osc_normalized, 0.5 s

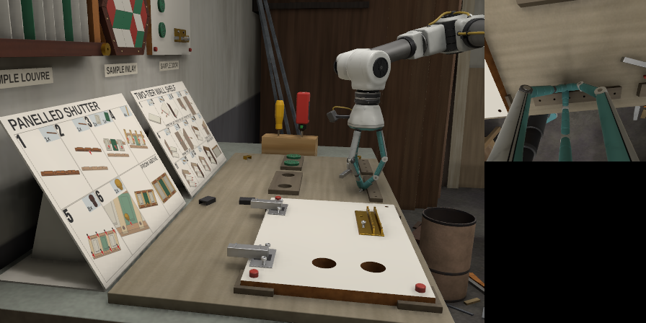R 283 -476 37, 0 0 -100, -89 -46 0, 0, tips 0 -1 195, 3 4 199, -4 3 199. Base. Camera 890 503 360, -28 -93 -23, -96 29 1

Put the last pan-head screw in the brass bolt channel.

[0.053, 0.030, -0.003, 0.000, 0.000, 0.000, 0.96, 0.000, -0.198, 0.087, 0.231, 0.124, 0.142, -0.220, 0.130, 0.144, 0.000, 0.000, 0.000]
